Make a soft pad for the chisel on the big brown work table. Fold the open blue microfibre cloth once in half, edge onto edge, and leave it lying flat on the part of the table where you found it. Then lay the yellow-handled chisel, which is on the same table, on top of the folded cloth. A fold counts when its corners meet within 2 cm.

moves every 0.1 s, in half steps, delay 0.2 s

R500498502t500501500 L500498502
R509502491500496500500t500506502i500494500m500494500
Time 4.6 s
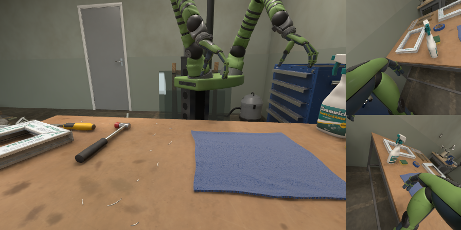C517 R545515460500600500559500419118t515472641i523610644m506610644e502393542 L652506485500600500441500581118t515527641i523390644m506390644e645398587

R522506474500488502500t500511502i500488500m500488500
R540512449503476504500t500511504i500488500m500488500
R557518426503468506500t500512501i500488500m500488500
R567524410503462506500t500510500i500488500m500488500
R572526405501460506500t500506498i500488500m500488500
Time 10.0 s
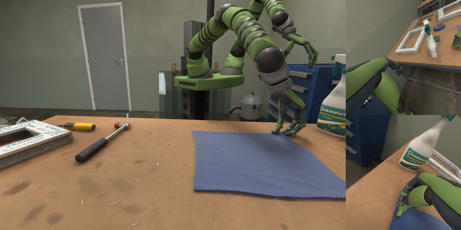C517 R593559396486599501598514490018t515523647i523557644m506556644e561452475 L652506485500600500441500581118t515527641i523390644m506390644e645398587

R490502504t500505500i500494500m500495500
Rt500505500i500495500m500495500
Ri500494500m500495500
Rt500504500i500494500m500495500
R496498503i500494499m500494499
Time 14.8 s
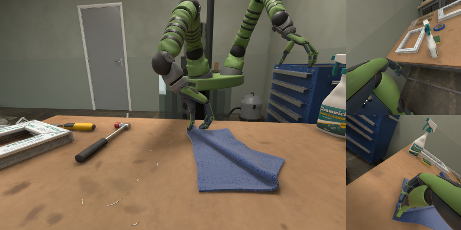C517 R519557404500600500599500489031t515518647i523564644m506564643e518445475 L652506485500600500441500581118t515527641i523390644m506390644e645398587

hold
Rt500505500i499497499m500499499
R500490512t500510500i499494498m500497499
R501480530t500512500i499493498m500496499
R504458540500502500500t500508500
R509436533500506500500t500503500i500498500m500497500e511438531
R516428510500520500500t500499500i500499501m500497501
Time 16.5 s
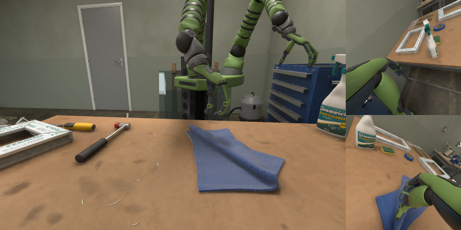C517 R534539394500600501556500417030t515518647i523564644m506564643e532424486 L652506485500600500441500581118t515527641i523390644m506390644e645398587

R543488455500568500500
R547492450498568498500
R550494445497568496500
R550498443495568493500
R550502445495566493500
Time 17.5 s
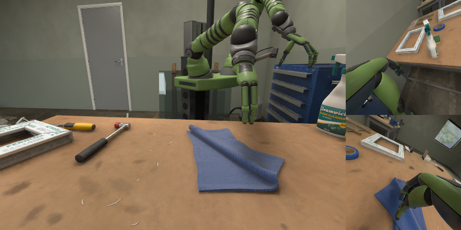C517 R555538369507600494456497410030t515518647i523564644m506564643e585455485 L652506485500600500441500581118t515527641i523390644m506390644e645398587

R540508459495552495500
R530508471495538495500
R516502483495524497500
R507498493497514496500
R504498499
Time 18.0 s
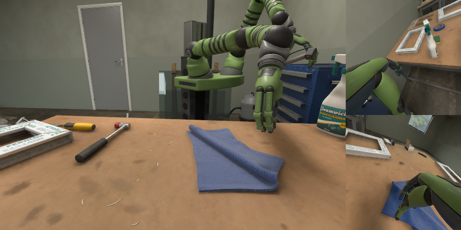C517 R564541360508599488427497431031t515518647i523564644m506564643e586475481 L652506485500600500441500581118t515527641i523390644m506390644e645398588

hold
R500496502
hold
hold
hold
R500500502
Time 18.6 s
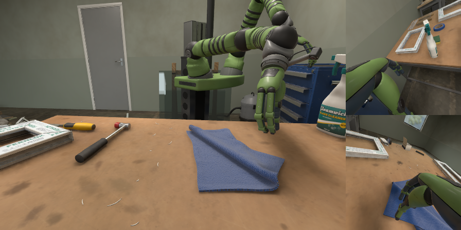C517 R564541359509599487426498433031t515518647i523564644m506564643e586476480 L652506485500600500441500581118t515527641i523390644m506390644e645398588

R506516497500496500500
R513538490500490500500
R519562483500486500500
R523578480500484500500
R516574485498488500500
R509560494
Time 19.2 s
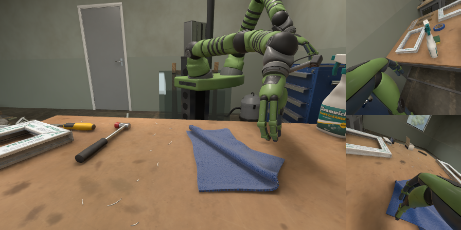C517 R567548357509599488430498429031t515518647i523564644m506564643e582482478 L652506485500600500441500581118t515527641i523390644m506390644e645398587

R504538499
R500522502500500500500
R500508502
hold
Rm500501501
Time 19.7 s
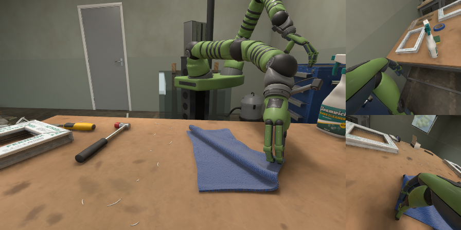C517 R568560355509599488433497426030t515518647i523563644m506563643e579488476 L652506486500600500441500581118t515527641i523390644m506390644e645398588

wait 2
R498502502t500505500i500495500m500496501
R496500501
R496500499t500505500i500495500m500496501
Rt500505500i500495500m500496500
R496502501t500505500i500495500m500496500
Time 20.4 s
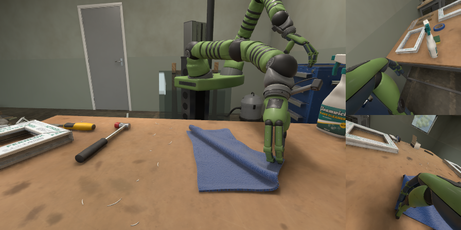C517 R568559354509599488433497426022t515522647i523559644m506559643e578488476 L652506485500600500441500581118t515527641i523390644m506390644e645398587

R496500499t500505500i500495500m500496501
R494500499t500505500i500495500m500496501
R496500499t500505500i500495500m500496501
Rt500505500i500495500m500496501
R498502502i500495500m500496501
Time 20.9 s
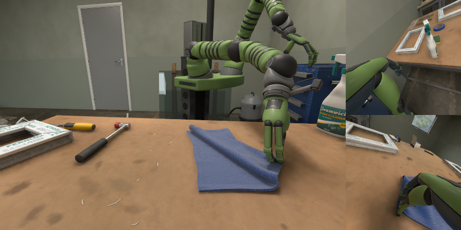C517 R567559353509599488433497426009t515528646i523551644m506552643e576489475 L652506485500600500441500581118t515527641i523390644m506390644e645398587

Rt500504499i500495500m500495500
R497498507t500504499i500494500m500495500
R485478510496500501500t500505499i500494499m500495500e524488508
R468456515492500499500t500503500i499497499m500499500e540468520 Le502502498
R440440516486502500500t500509500i498494497m499497499e544448523
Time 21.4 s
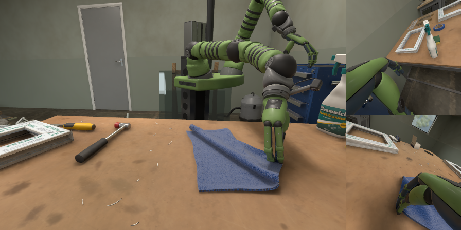C517 R566559353509599488433497426001t515530646i524545645m506547644e577488475 L652506485500600500441500581118t515527641i523390644m506390644e645398587

R418442517482504501500t501515499i497491495m499495497e536444523
R400452510478504502500t501517499i497490495
R394466499476504502500
R392478483474504502500
R398488470474504502500
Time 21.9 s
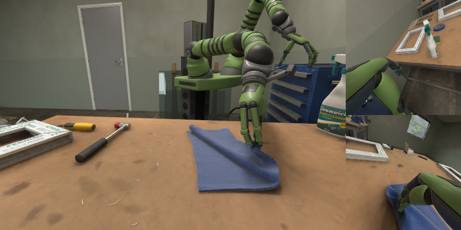C517 R551548355509597475432488428000t514533646i523541642m506548645e584478479 L652506485500600500441500581118t515527641i523390644m506390644e645398588

R404498455474504502500
R412506445474504502500
R428514443478502502500
R443520446482502501500
R458526454486502500500
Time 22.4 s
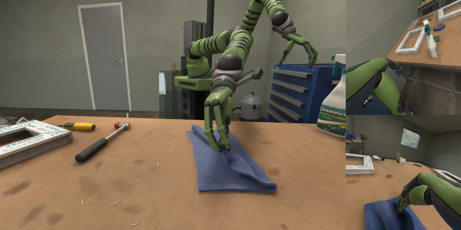C517 R528547344506590457430473434000t514534646i523541643m506549645e573476474 L652506485500600500441500581118t515527641i523390644m506390644e645398587

R470532462488502500500
R482530477
R490524487494500499500
R495512497
hold
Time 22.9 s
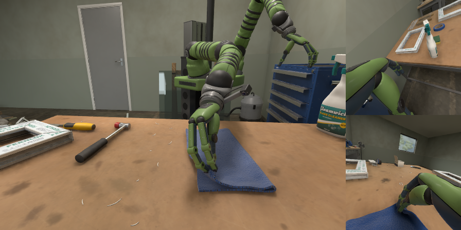C517 R520554335506586449429468437000t514534646i523541643m506549645e561491469 L652506485500600500441500581118t515527641i523390644m506390644e645398587

hold
hold
R498496502t502511499i499497498m500496497
R494496501t501497501i502510501m500507499
R487494496t501482500i501525502m500514498
R481494493t500476500i501525502m500520499
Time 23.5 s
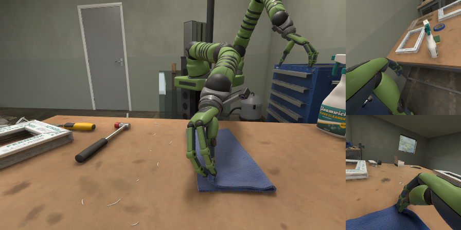C517 R520555334506585448429467438000t514534646i523542643m506549645e559493469 L652506485500600500441500581118t515527641i523390644m506390644e645398587

R474494488t500479499i500520500m500517500
R469496487t500490499i499509499
R465496483496498501500
R463492484t500499500
R465472494
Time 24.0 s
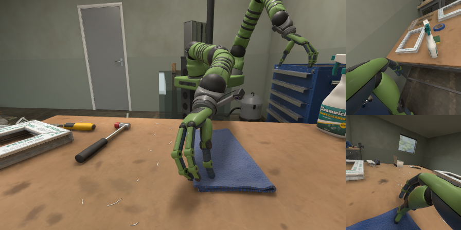C517 R514555330506585448429467438045t515511646i523571643m506572643e549497467 L652506485500600500441500581118t515527641i523390644m506390644e645398587

R467448507e501466496
R461428522502500500500e522426498
R451428536506498501500e516406497 Le502502498
R435442549511496502500e494386501
R426460558515490506500
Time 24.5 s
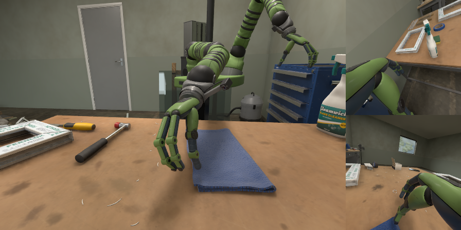C517 R505545331506585448430467437046t515510646i523571643m506572643e548487466 L652506485500600500441500581118t515527641i523390644m506390644e645398588

R415472566517488507500
R408474572518484509500
R405474576520484509500
R403474578520482509500e418418521
R403476578520482509500
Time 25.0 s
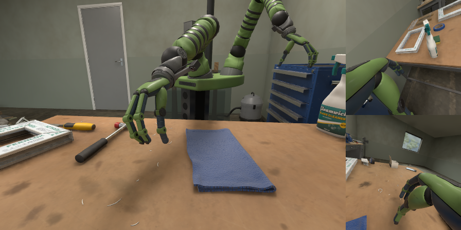C517 R485539346506591459437471428046t515510646i523571643m506572643e533459469 L652506485500600500441500581118t515527641i523390644m506390644e645398588

R401476579520484509500
R401476577520484509500
R401476577520484509500
R399478577519484507500
R399478577519484507500
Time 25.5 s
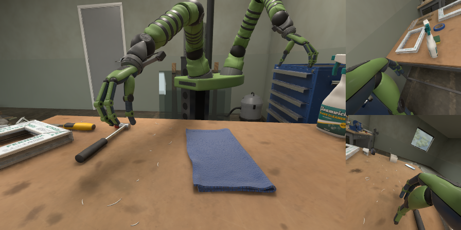C517 R463534363503597474449479416047t515510646i523571643m506572643e519447474 L652506485500600500441500581118t515527641i523390644m506390644e645398587

R401482577519486507500e454494514
R401486577518486509500e455500511
R401494577518486509500
R399500577517486507500
R401508577517486505500
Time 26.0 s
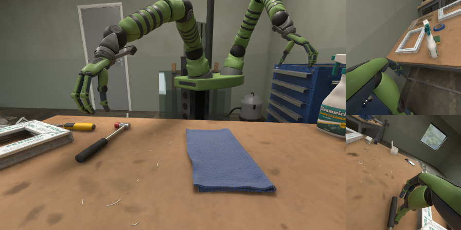C517 R440531381499599489460489409047t515510646i523571643m506572643e508445478 L652506485500600500441500581118t515527641i523390644m506390644e646398587

R401512575515488506500
R401516577515488508500
R403516576513488508500
R405518574513488508500e443536513
R408516572513488506500
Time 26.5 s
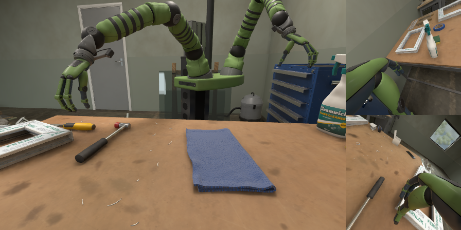C517 R419534397495600500469498405047t515510646i523571643m506572643e497447481 L652506485500600500441500581118t515527641i523390644m506390644e646398587

R422514559513490504500
R443508546509494503500
R464504530505496503500
R481500519
R491498509502498502500
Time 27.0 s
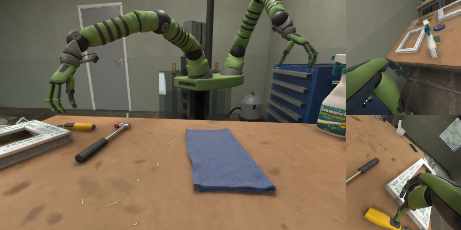C517 R401538411491599509477506403047t515510646i523571643m506572643e484455484 L652506485500600500441500581118t515527641i523390644m506390644e646398587

R497498505
hold
hold
hold
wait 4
R499518516
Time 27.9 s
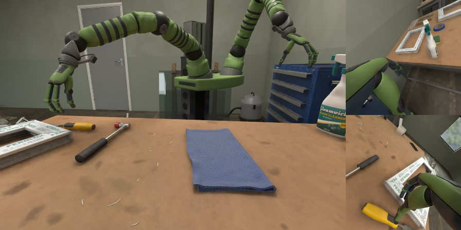C517 R400538412490599510477507403047t515510646i523571643m506572643e483456485 L652506485500600500441500581118t515527641i523390644m506390644e646398587

R497540529498502500500
R491566544
R491576544500502500500
R492578536500502500500
R497568519e491538493
R499546508
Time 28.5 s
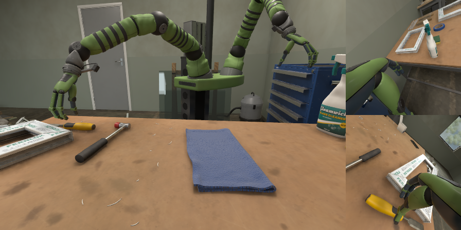C517 R398550419490599510476507403047t515510646i523571643m506572643e481458485 L652506485500600500441500581118t515527641i523390644m506390644e646398587

R501526504
R501510504
R500502502
hold
hold
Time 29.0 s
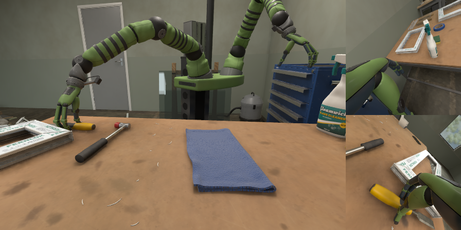C517 R398559420490599509476507403047t515510646i523571643m506572643e480461485 L652506485500600500441500581118t515527641i523390644m506390644e646398587

hold
Rt500505500i500496500m500495500
hold
Rt500505500i500496500
Rt500505500i500496500m500495500
Rt500505500i500496500
Rt500505500i500496500m500495500
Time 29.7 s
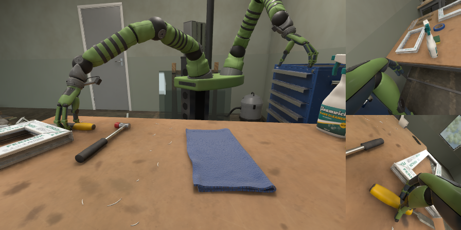C517 R398559420490599509476507403036t515516647i523567643m506567643e480462485 L652506485500600500441500581118t515527641i523390644m506390644e646398587

Rt500505500i500496500m501500500
Rt499500500i500496500m500501500
Rt500506500i499497499m500498499
Rt501519500i498490496m500493497
Rt502534498i497483493m500489496
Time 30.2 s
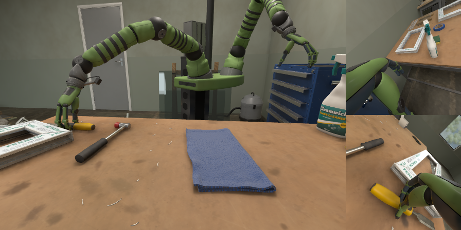C517 R398559420490599509476507403029t515520647i523562644m506565644e480462485 L652506485500600500441500581118t515527641i523390644m506390644e646398587

Rt502536497i498481492m500489496
Ri498479492m499487496
Rt503533496
Rm499486495
Ri497478491
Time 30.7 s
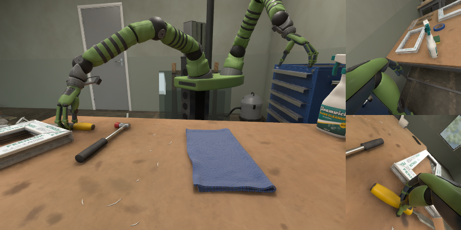C517 R398559420490599509476507403023t514526647i523562644m506564644e480462485 L652506485500600500441500581118t515527641i523390644m506390644e646398587

hold
hold
R500484502
R502460502
R506430501
R512410500
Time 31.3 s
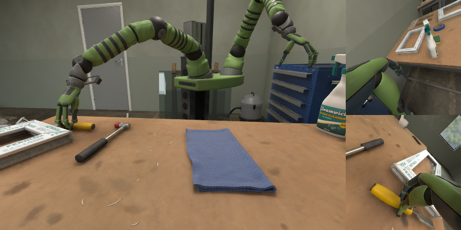C517 R398558420490599509476507403022t514526647i524562644m506564645e480461485 L652506485500600500441500581118t515527641i523390644m506390644e646398587

R516412497
R514432498t505533496
R510460498
R504478501
R502488502
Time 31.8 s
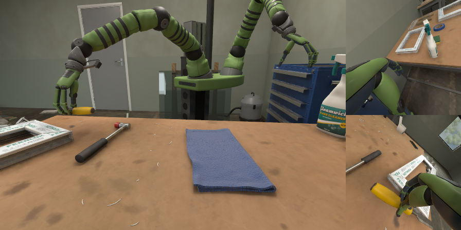C517 R400542419490599509476507403022t514526647i524562644m506564645e484451486 L652506485500600500441500581118t515527641i523390644m506390644e646398588

hold
hold
hold
R523488494500492500500
R550480484500484500500
R585468472500474500500
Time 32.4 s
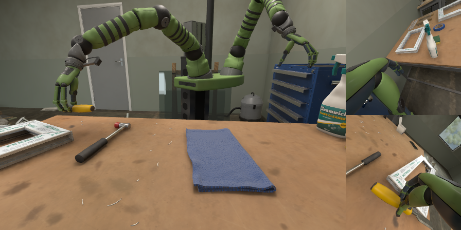C517 R401540419490599509476507403022t515526647i524562644m506564645e485449486 L652506485500600500441500581118t515527641i523390644m506390644e646398587

R602462467500468500500e548452496
R616460463500462500500
R619462461500462500500
R622470462500460500500
R623478460500460498500
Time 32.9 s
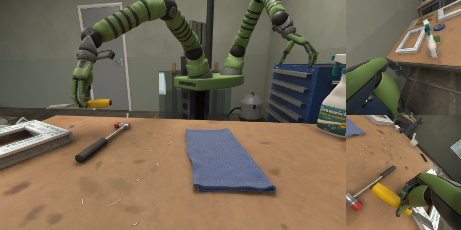C517 R424533411487599507501507400022t515526647i524562644m506564645e495438486 L652506485500600500441500581118t515527641i523390644m506390644e646398587

R623490460500458498500
R623498460500458500500
R623504460500458500500e538498486
R623508460500458500500t505533496i496478491m500486494
R621510460500458500500
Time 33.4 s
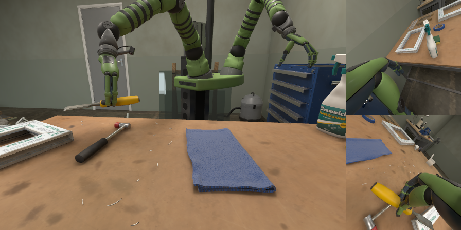C517 R451532401486599502533507406022t515526647i524562644m506564645e503432486 L652506485500600500441500581118t515527641i523390644m506390644e645398587

R621510460500458500500
R621510460500458498500
R623510460500458498500
R623510460500458498500
R623510460500456500500e540534471
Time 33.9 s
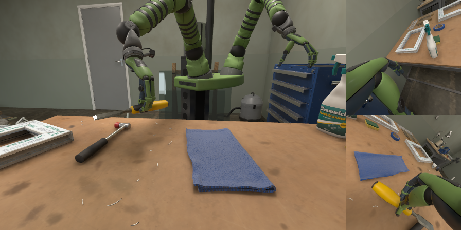C517 R476535392486599498560507420022t516526648i522563644m507563644e510433483 L652506485500600500441500581118t515527641i523390644m506390644e645398587

R621508458500456500500
R621510460500456500500
R621512460500458498500
R619516461498460498500
R610524464498466500500
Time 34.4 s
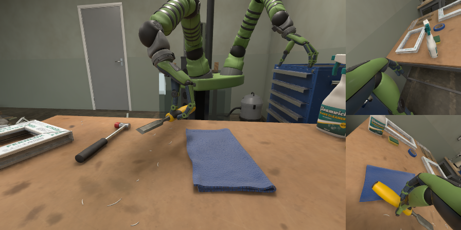C517 R506538380488599494585507447022t517526648i522563644m507563644e519443476 L652506485500600500441500581118t515527641i523390644m506390644e645398587

R596534468498474500500
R583544474500482500500
R573550478500486498500t502532496
R554552483
R535552490498494500500
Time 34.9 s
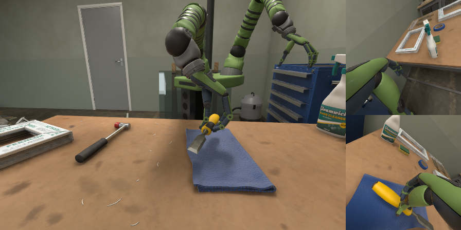C517 R528547373490599492594507466022t516526648i522563644m507563644e526457470 L652506485500600500441500581118t515527641i523390644m506390644e645398588

R515544495
R508532501
R500516502
hold
Rt501533495i498478491m499487494
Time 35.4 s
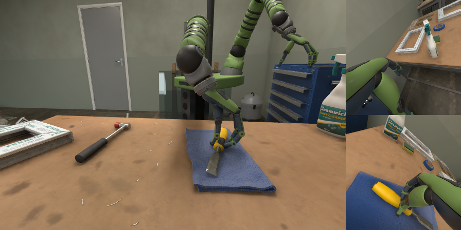C517 R533557371490599491595507468022t516527648i522563644m507563644e528465468 L652506485500600500441500581118t515527641i523390644m506390644e645398588

R501496504
hold
hold
hold
hold
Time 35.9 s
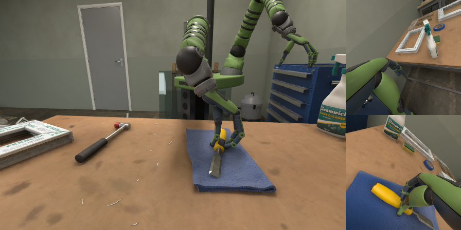C517 R533557371490599491595507468022t514527647i523563644m506564645e528465468 L652506485500600500441500581118t515527641i523390644m506390644e645398588

hold
R499496504
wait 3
Rt503529497i497481492m499488495
Rt502508500i498494497m500498497
Rt501485500i500510500m500510499
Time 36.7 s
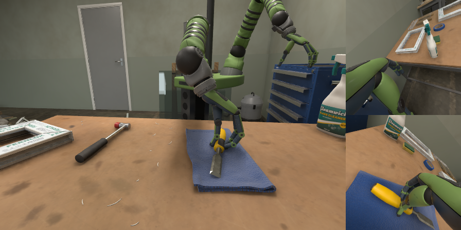C517 R533557371490599491595507468022t514527647i523563644m506564645e528464468 L652506485500600500441500581118t515527641i523390644m506390644e645398588

Rt501476498i500515500m500511499
R500496502t501475497i501516500m500514500
Rt500486498i500509500m500507500
Rt500496499i500502500
Rt500501500
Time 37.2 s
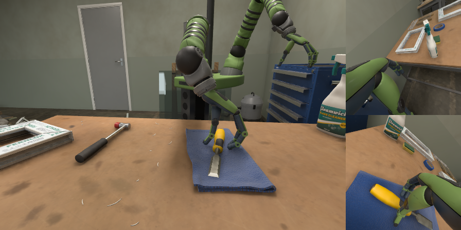C517 R533557371490599491595507468062t515502645i523579644m506579644e528465468 L652506485500600500441500581118t515527641i523390644m506390644e645398588

hold
hold
R500484502e506502497
R500462502e509486503
R501434506
R502414510
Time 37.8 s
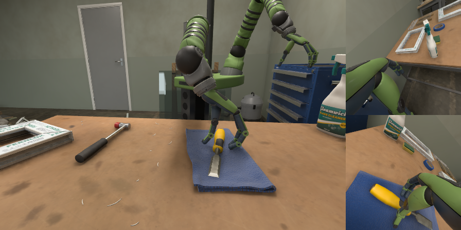C517 R532556371490599491595507468061t515503645i523579644m506579644e528464468 L652506485500600500441500581118t515527641i523390644m506390644e645398587

R502402522
R500396536
R500394553
R500394563e510392549
R502402562e510404547
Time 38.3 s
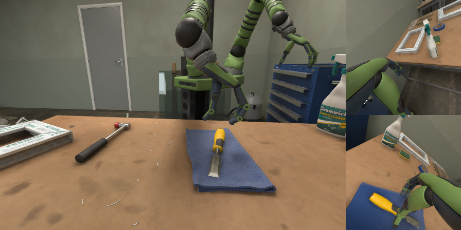C517 R532536375490599490595507468061t515503645i523579644m506579644e529450472 L652506485500600500441500581118t515527641i523390644m506390644e645398587

R501414557
R501432544
R499452533
R501470520
R500482512
